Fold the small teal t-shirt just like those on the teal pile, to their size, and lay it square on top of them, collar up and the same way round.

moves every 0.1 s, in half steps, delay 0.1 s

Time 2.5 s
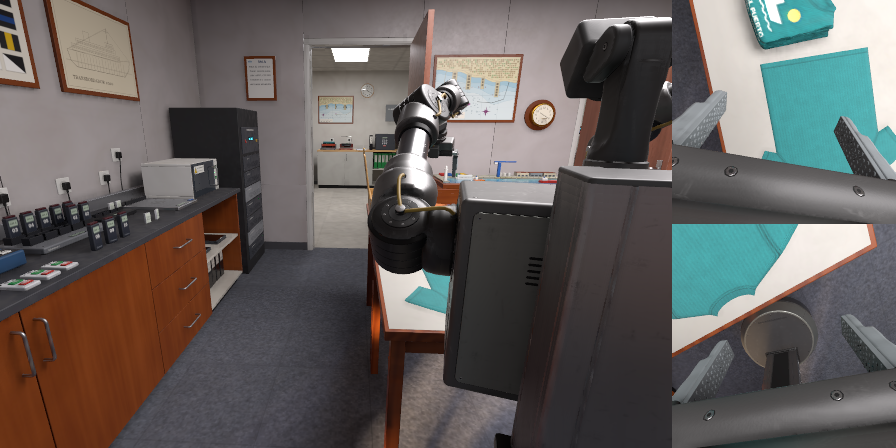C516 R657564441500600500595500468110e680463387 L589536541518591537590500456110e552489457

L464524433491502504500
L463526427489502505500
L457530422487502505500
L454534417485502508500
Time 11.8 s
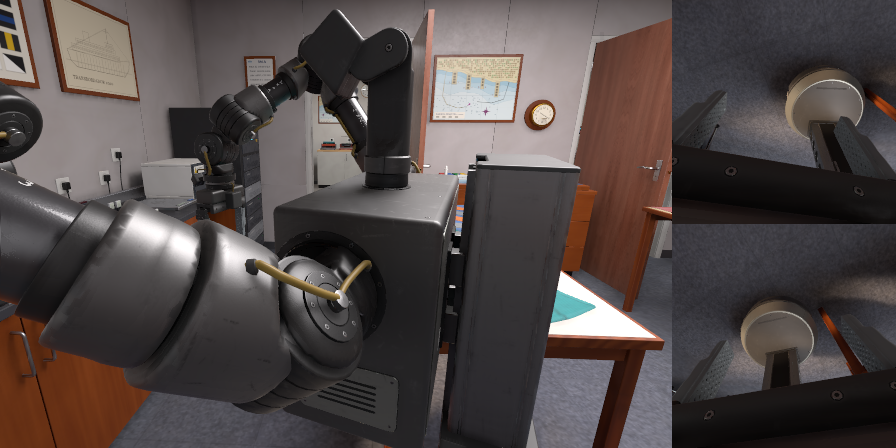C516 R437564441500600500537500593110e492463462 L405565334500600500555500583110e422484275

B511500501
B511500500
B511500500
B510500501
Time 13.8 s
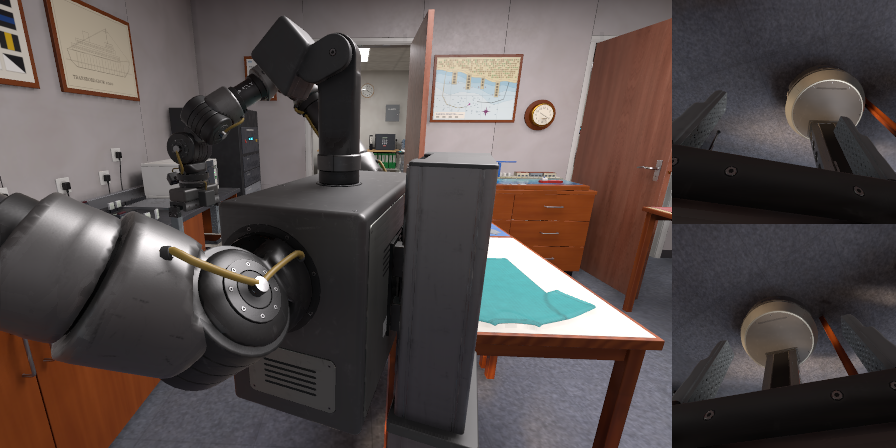C516 R420564446500600500536500593110e476463468 L389565340500600500554500584110e407484281

hold
hold
hold
hold
hold
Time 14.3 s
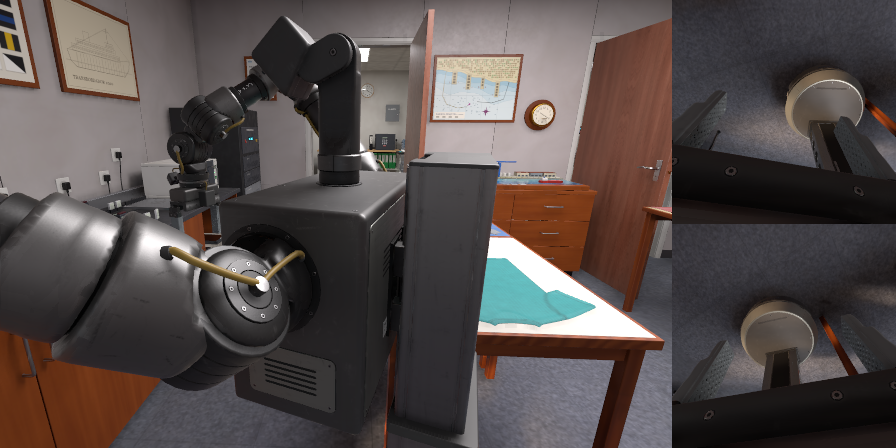C516 R420564446500600500536500593110e476463468 L389565340500600500555500584110e407484281

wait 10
B500500502
B500500512
B500500528
R499500496 L501500496 B500500545
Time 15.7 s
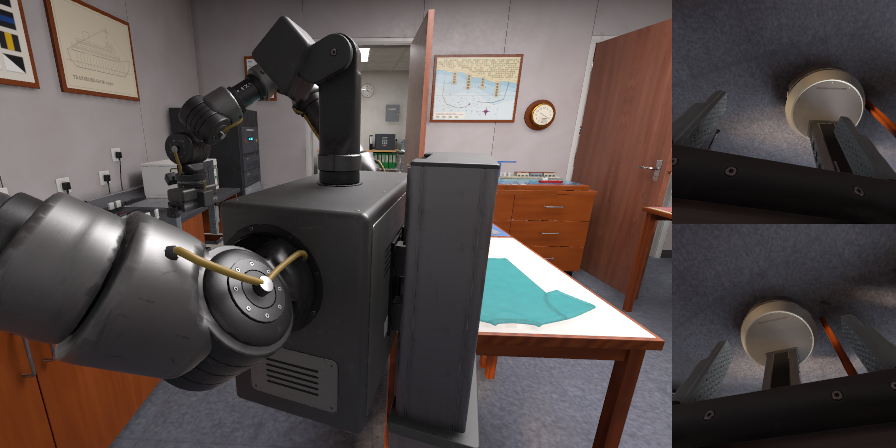C516 R419564445500600500534500594110e474463467 L390565337500600500553500585110e408484280

B501500559
B504500571
R495500497 B504499567
B500499550
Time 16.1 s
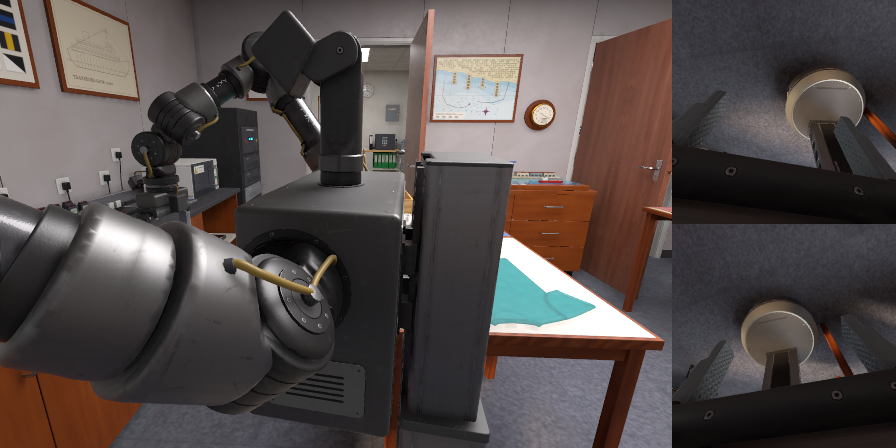C516 R408563426500600500518500598110e460463459 L398565316499600500538500593110e424484264

R501500504 B499499532
B499499513
R506498507 L503496505 B508499501
L497500505 B523499498
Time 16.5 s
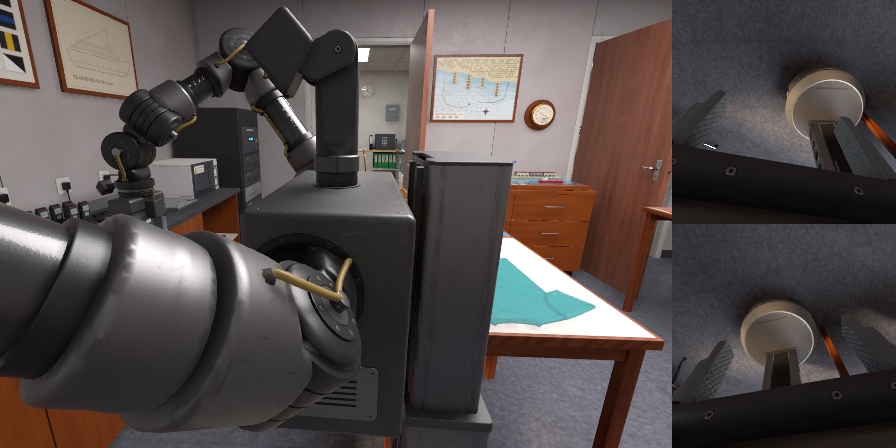C516 R403563417500600500510500600110e450463453 L402565307499600500530500595110e435484254

B535500502
B538500505
B531500503
B515500502
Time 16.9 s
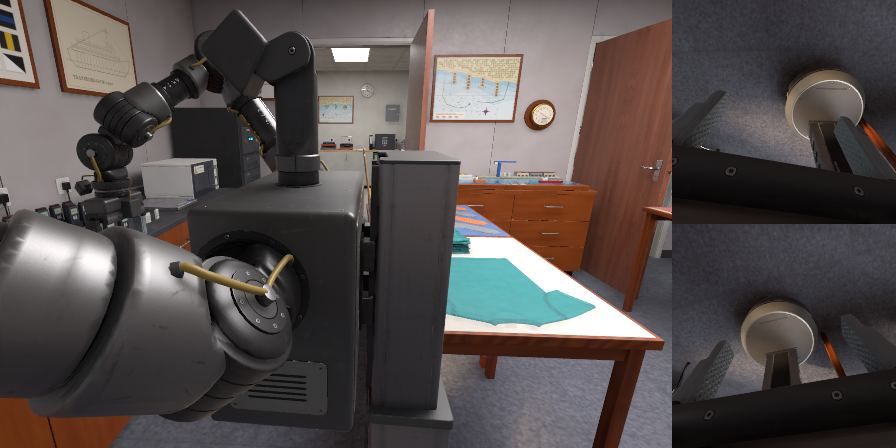C516 R387564420501600500511500599110e438463455 L385566309500600500530500595110e421484257

B505500499
B503500490
B506500481
B510499474
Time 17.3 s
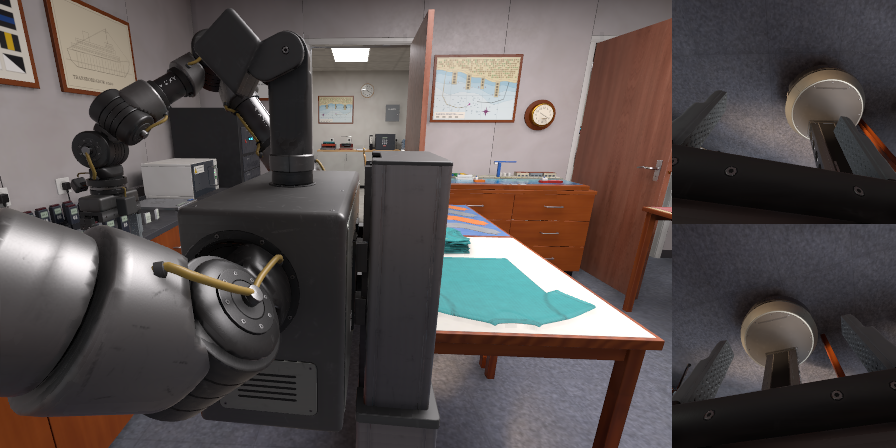C516 R387563421499600500512500599110e434463456 L385564310499600500531500595110e416484257

L489506505 B514499469
R497502505 B517499465
B519499459
R504498501 L502496501 B520499454
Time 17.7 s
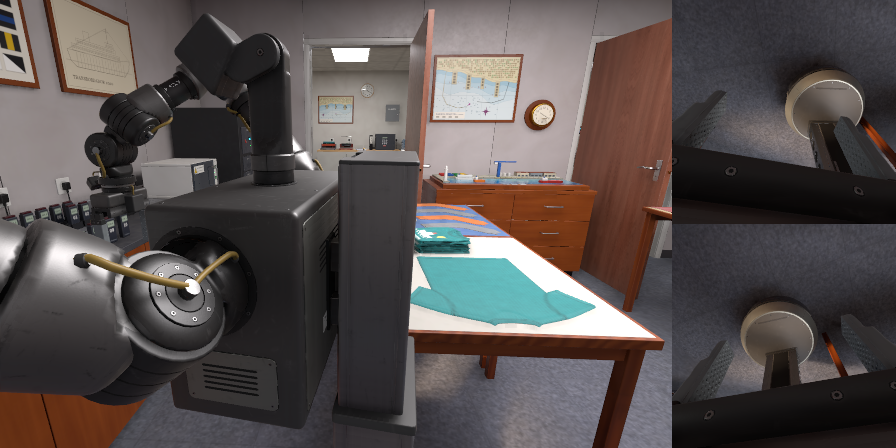C516 R385564434500600500522500598110e436463462 L371565324500600500541500591110e400484267

B523499448
B526498443
L497502503 B529498438
B531498434
